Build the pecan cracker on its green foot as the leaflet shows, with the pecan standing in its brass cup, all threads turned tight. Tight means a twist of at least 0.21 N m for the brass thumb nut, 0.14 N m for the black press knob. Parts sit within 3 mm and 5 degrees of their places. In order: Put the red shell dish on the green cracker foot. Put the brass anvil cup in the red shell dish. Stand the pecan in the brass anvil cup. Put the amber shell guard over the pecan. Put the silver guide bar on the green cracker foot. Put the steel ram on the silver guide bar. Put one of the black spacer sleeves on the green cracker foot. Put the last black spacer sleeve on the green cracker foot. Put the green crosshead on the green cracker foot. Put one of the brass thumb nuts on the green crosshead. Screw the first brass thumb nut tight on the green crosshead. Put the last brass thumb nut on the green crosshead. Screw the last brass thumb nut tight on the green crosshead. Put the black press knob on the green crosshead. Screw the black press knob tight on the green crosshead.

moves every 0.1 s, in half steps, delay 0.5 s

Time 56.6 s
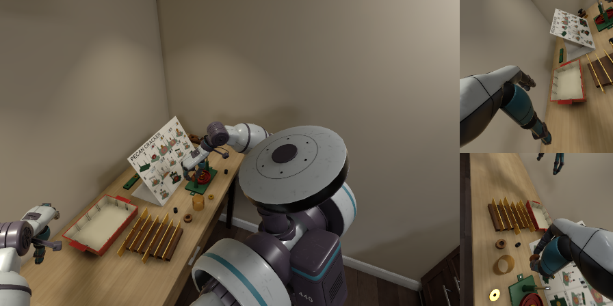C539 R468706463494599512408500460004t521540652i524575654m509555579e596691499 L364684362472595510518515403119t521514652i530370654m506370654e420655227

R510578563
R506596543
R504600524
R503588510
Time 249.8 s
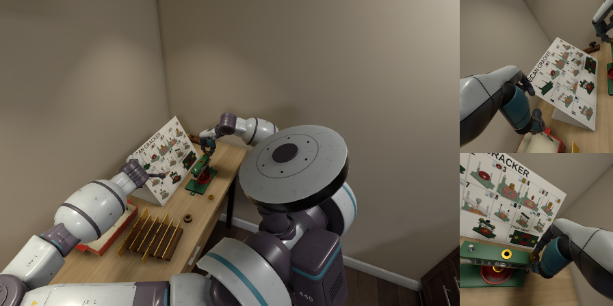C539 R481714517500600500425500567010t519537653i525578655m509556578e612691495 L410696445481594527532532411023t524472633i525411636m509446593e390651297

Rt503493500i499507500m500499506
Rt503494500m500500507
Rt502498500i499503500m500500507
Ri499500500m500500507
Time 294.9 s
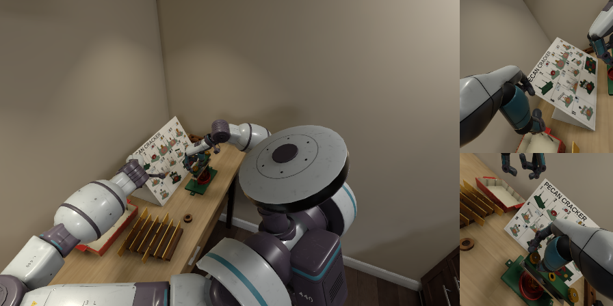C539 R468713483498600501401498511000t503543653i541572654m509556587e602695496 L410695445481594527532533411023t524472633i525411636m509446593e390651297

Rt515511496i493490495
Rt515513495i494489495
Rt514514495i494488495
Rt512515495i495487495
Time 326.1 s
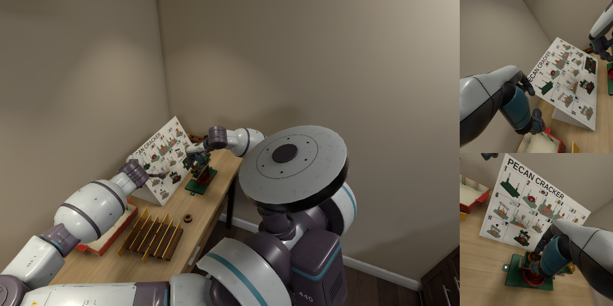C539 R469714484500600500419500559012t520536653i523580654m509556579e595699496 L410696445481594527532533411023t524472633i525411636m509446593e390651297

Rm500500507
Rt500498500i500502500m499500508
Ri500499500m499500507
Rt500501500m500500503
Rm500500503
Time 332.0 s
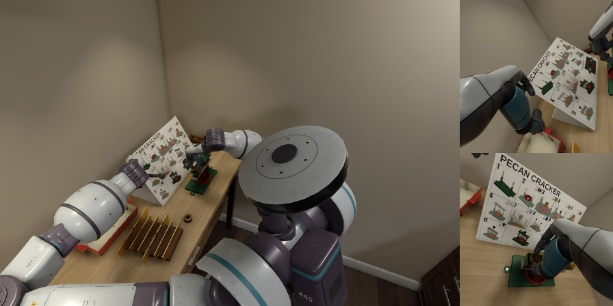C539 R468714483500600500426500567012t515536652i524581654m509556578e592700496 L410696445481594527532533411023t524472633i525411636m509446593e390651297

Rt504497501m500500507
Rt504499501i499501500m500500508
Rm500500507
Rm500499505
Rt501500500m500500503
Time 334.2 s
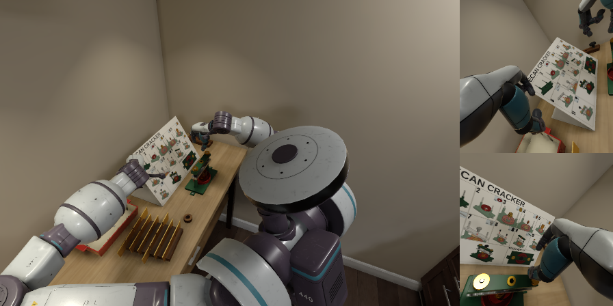C539 R470698513488598516432480570030t521523653i522593654m509555593e602692497 L411695445481594528532533411023t524472633i525411636m509446593e390651297

R502530607485506489500
R504530607481508486500
R504532605477510486500
R503534601477510486500
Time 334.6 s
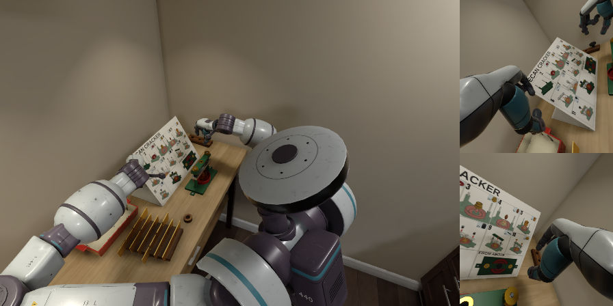C539 R472704536482595525438469572030t521523653i522593654m509555593e609693495 L411695445481594527532533411023t524472633i525411636m509446593e390651297

R501540595481508486500
R502552583491506491500
R504562569498502498500
R506558545
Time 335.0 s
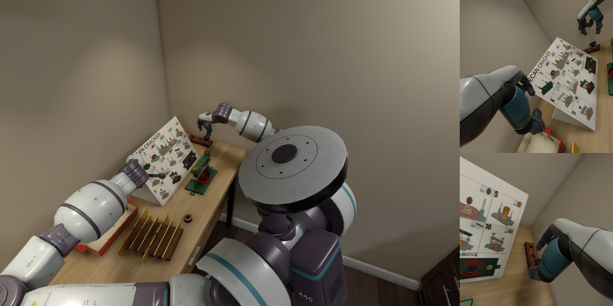C539 R474710559491599514440484578030t521523653i522593654m509555593e601692498 L410695445481594527532533411023t524472633i525411636m509446593e390651297

R504544520
R501526506e504504498
hold
hold
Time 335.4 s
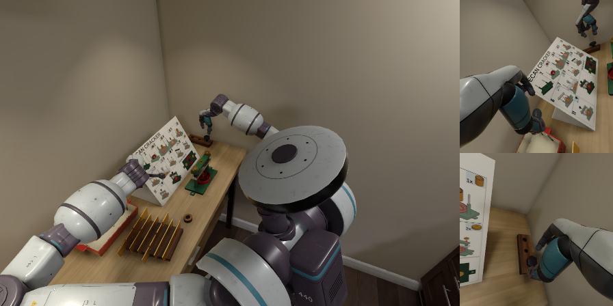C539 R475719579500600499444501583030t521523653i522593654m509555593e585691500 L410696445481594527532532411023t524472633i525411636m509446593e390651297

hold
R500514500
R500526500500502500500
R500532500
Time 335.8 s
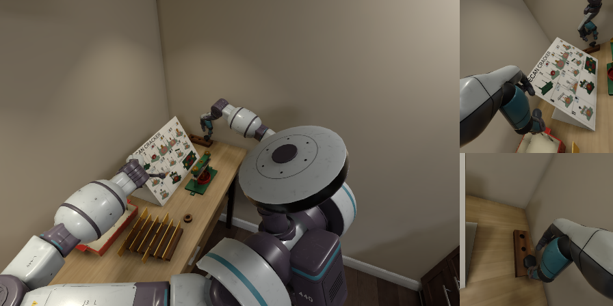C539 R475728585500600499444501583030t521523653i522593654m509555593e583693499 L411695445481594527532533411023t524472633i525411636m509446593e390651297

R500530500
R500528500
R500522500
R500512500
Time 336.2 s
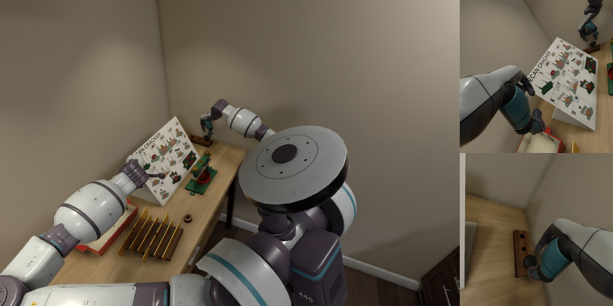C539 R475728585500600500444500583030t521523653i522593654m509555593e584693499 L410695445481594527532533411023t524472633i525411636m509446593e390651297

hold
hold
Rt500505500i500497500
Rt501508500i501494500
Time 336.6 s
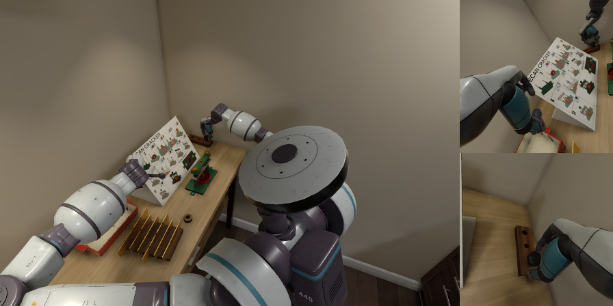C539 R475736585500600499444500583030t521523653i522593654m509555593e584696498 L410696445481594527532533411023t524472633i525411636m509446593e390651297

Rt500511500i501491500
Rt500504500i501490500
Rt500499500i500501500
Rt500504499i500496499m500500499
Rt501511497i501492498m500499496
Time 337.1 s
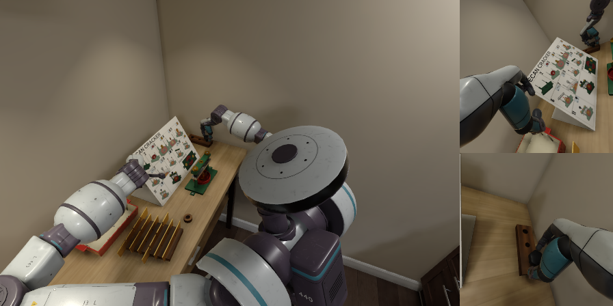C539 R475737585500600500444500583029t521524653i522593654m509555593e584696498 L410695445481594527532533411023t524472633i525411636m509446593e390651297

Rt502514497i502488498
Ri502488497m500500496
Rt501513497i502486497m500500496
Rm500500496
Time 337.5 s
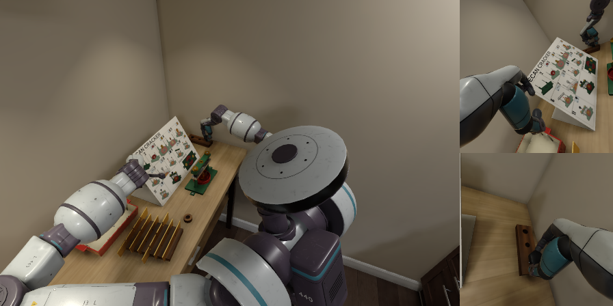C539 R475737585500600500444500583020t521530654i522586655m509555593e584696498 L410695445481594527532533411023t524472633i525411636m509446593e390651297

Rm500500496
Rm500500496
R500488500
R500466500m500500496
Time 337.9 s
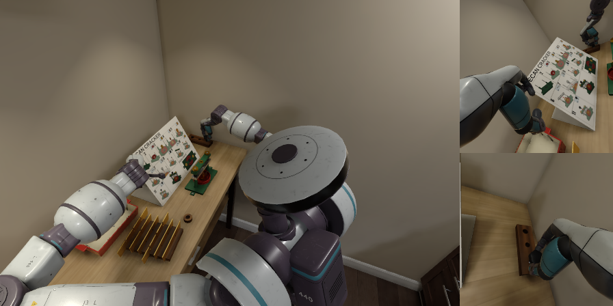C539 R475737585500600500444500583018t522532653i523586655m509554589e584696498 L410696445481594527532533411023t524472633i525411636m509446593e390651297

R501442490
R499422470
R499416448500498500500m500502498e528474507
R499426428500496500500
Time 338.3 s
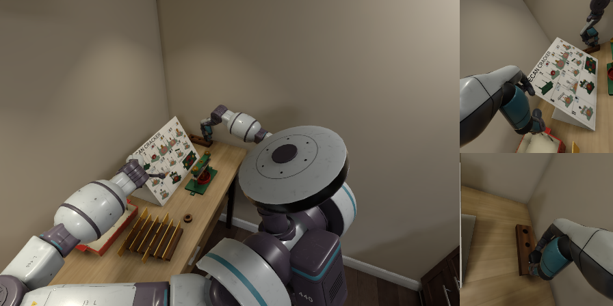C539 R475737585500600500444500583018t521531653i523586654m509554584e584696498 L410695445481594527532533411023t524472633i525411636m509446593e390651297

R502440418500486500500
R498448409498474498500
R499452407498470498500
R497456403498472500500
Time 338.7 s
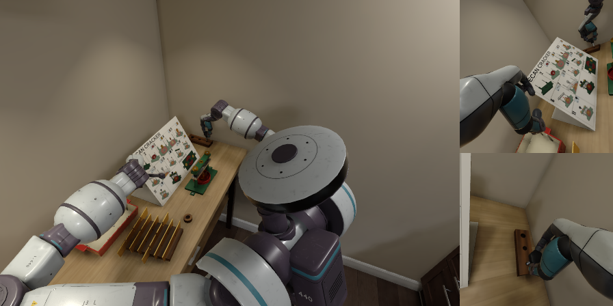C539 R475726582500600500444500583018t521532653i523586654m509554580e585693499 L410696445481594527532532411023t524472633i525411636m509446593e390651297

R499456401496476500500
R499454400496478498500e520482502
R499454400498476498500
R497458399498470500500
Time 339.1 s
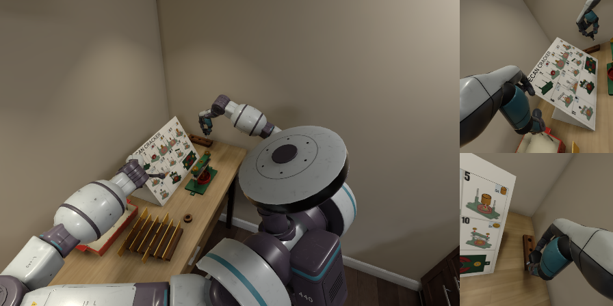C539 R475712565500600501436499577019t521532653i523586654m509556578e593690499 L410696445481594528532533411023t524472633i525411636m509446593e390651297

R499464403496466500500
R499468407496464498500
R499474407498470498500
R497482403498482500500t502513497
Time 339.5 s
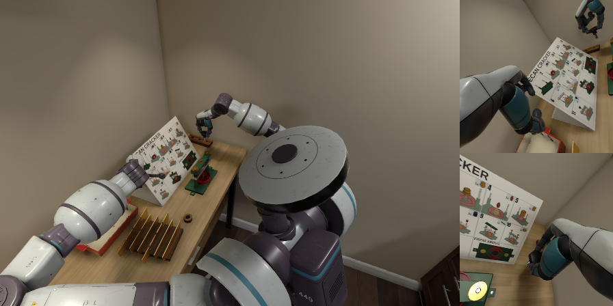C539 R475702544500600502423499564019t521532653i523586654m509556578e599687499 L410695445481594527532533411023t524472633i525411636m509446593e390651297

R499502405496492500500
R498528413
R498544438e511514495
R499544470
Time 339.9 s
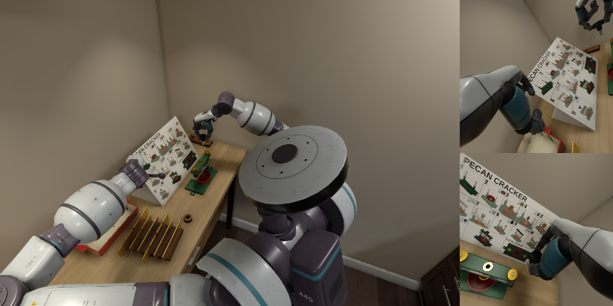C539 R475694525500600502412499547019t521532653i523586654m509556578e602685499 L410696445481594527532533411023t524472633i525411636m509446593e390651297

R501532492
R500516498
hold
hold
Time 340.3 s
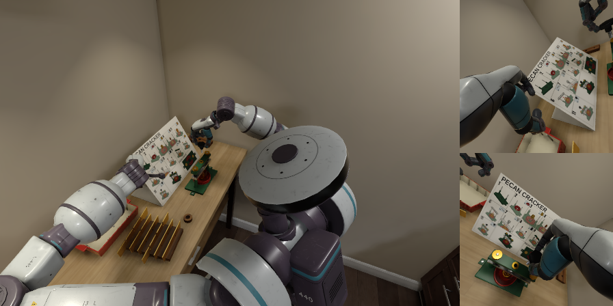C539 R474694503500600502407500536019t522532653i523586654m509556578e603687499 L410695445481594527532533411023t524472633i525411636m509446593e390651297

R500502500
R500506500500500504500
R502510500
R502510500500500502500
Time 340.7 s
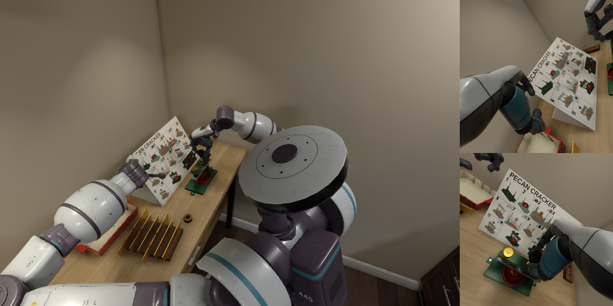C539 R474701499501600501407500536019t522532653i523586654m509556578e605689498 L410696445481594527532533411023t524472633i525411636m509446593e390651297

R500506500
R500506500
R500506500
R500508500
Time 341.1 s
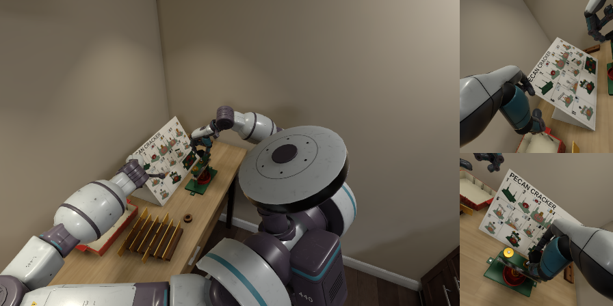C539 R474701499499600501407499536019t522532653i523586654m509556578e605689498 L410696445481594527532533411023t524472633i525411636m509446593e390651297

R500510500
R500510500
R500510500
R500510500
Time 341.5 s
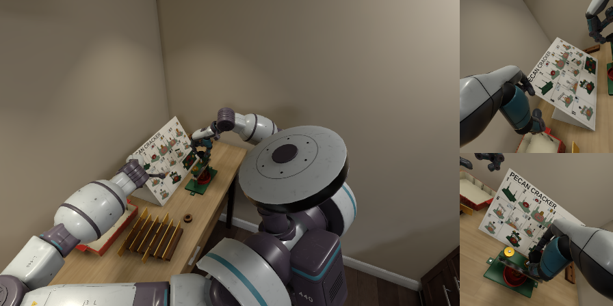C539 R474703499499600501407498536019t522532653i523586654m509556578e607690497 L410695445481594527532533411023t524472633i525411636m509446593e390651297

R500510500
R500510500
R500508500
hold
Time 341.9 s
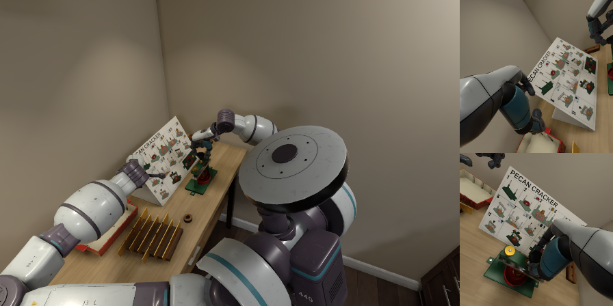C539 R474705499499600501407498536019t522532653i523586654m509556578e607690497 L410695445481594527532533411023t524472633i525411636m509446593e390651297

hold
Rt501507498i501493498m500500501
Rt500496500i500504500m500500503
Rt497496500i502505500m500500504
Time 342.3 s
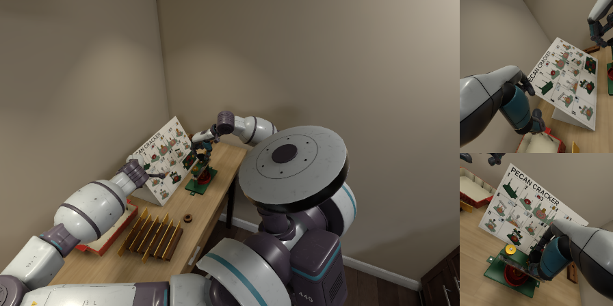C539 R474707499499600501407499536019t522532653i523586654m509556578e608691496 L410695445481594527532533411023t524472633i525411636m509446593e390651297

Rt490498500i510502500
Rt482504500i517496500m500500503
Rt480510500i520490500
Rt486511500i514489500m500500502
Rt497512500i503489499
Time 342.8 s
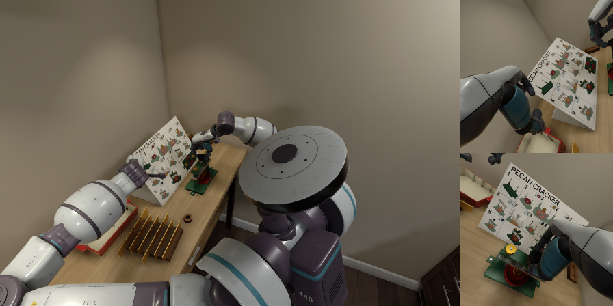C539 R474708499499600501407498536022t522530653i523588654m509556580e608691496 L410696445481594527532533411023t524472633i525411636m509446593e390651297

Rt507514500i494487498m500500502
Rt512515499i491486496
Rt513510500i493491497
Rt514509500
